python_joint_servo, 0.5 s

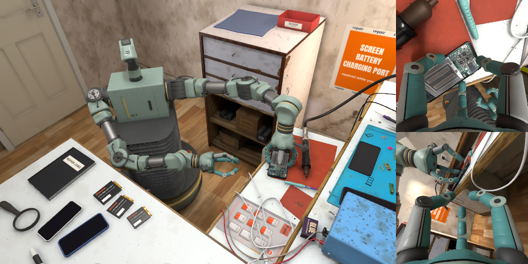R joints 66 -16 -76 68 -145 11 19, 501 408 -2, 26 97 0, 0 0 -100, 31, tips 0 -23 146, 20 12 147, -20 12 146. L joints 116 60 -106 50 -108 107 -69, 562 572 29, 29 -13 -95, 87 -39 32, 69, tips 0 38 146, 39 -22 147, -39 -22 147. Torso joints 42. Camera 1250 248 891, -74 2 -67, 10 99 -8
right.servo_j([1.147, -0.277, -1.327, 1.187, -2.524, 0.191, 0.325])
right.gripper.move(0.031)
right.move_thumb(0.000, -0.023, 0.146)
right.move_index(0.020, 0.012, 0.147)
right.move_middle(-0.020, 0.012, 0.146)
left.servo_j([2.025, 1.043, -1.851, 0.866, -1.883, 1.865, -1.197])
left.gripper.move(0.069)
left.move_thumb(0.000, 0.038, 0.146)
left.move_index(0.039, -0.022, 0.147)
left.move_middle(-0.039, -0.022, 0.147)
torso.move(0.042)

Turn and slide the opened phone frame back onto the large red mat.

right.servo_j([1.148, -0.277, -1.328, 1.185, -2.522, 0.189, 0.325])
right.move_middle(-0.020, 0.011, 0.146)
left.servo_j([2.004, 0.969, -1.901, 0.648, -1.821, 1.990, -1.710])
left.gripper.move(0.054)
left.move_thumb(0.000, 0.039, 0.146)
left.move_index(-0.007, -0.015, 0.129)
left.move_middle(0.009, -0.016, 0.128)
